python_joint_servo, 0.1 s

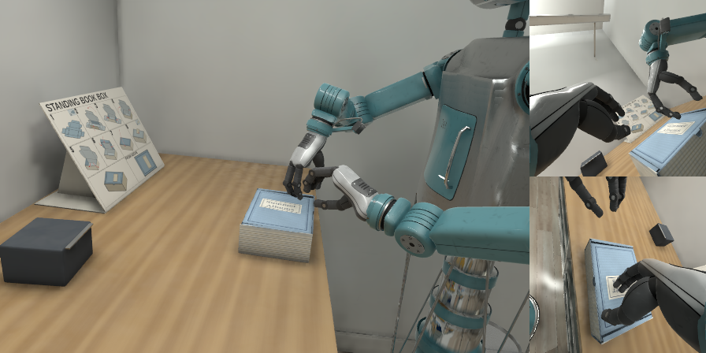R joints 61 15 -67 100 47 -87 31, 438 11 113, -18 -16 -97, 73 64 -23, 47, tips 15 16 124, 21 78 126, 4 78 125. L joints 24 71 -63 122 -98 -31 157, 431 178 163, 62 -58 -53, -49 24 -84, 19, tips 15 -30 125, 21 -64 125, 4 -64 125. Torso joints 366. Base. Camera 499 918 439, 5 -95 -32, -99 -8 8
right.servo_j([1.073, 0.253, -1.167, 1.740, 0.814, -1.515, 0.545])
right.gripper.move(0.047)
right.move_thumb(0.015, 0.016, 0.124)
right.move_index(0.021, 0.078, 0.126)
right.move_middle(0.004, 0.078, 0.125)
left.servo_j([0.422, 1.231, -1.102, 2.122, -1.709, -0.549, 2.745])
left.gripper.move(0.019)
left.move_thumb(0.015, -0.030, 0.125)
left.move_index(0.021, -0.064, 0.125)
left.move_middle(0.004, -0.064, 0.125)
torso.move(0.366)
base.move(0.000, 0.000, 0.000)

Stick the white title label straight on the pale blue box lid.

right.servo_j([1.071, 0.344, -1.115, 1.877, 0.811, -1.563, 0.620])
left.servo_j([0.422, 1.230, -1.102, 2.123, -1.708, -0.549, 2.742])
